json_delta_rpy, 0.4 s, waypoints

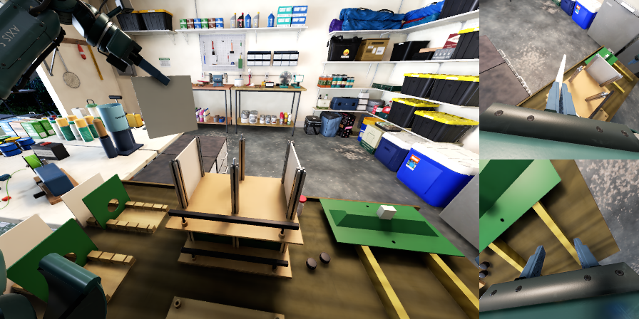R 503 -497 155, 0 0 -100, -20 -98 0, 57. L 506 387 535, 59 -45 -67, -60 -80 1, 3. Base. Head 19 31. Camera 115 30 569, 81 28 -51, 33 -94 0

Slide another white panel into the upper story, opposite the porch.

{"right": {"position": {"x": -0.1, "y": 0.2, "z": 0.2}}, "left": {"position": {"x": 50.1, "y": -142.4, "z": 16.6}, "rotation": {"roll": -0.1, "pitch": -0.1, "yaw": -20.5}, "grip": 0.00}}
